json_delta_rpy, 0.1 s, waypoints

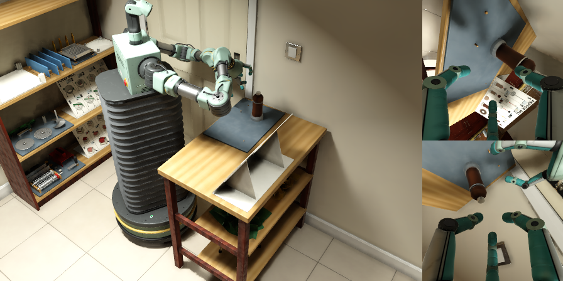R 502 -253 1109, 66 19 -72, 44 69 58, 40, tips 0 -28 147, 25 14 146, -24 14 147. L 487 -163 963, 29 -66 -70, 93 3 36, 89, tips 0 52 147, 46 -26 146, -46 -26 146. Base. Camera -384 -1853 2183, 31 71 -63, 91 -41 -2

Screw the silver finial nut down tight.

{"done": true}
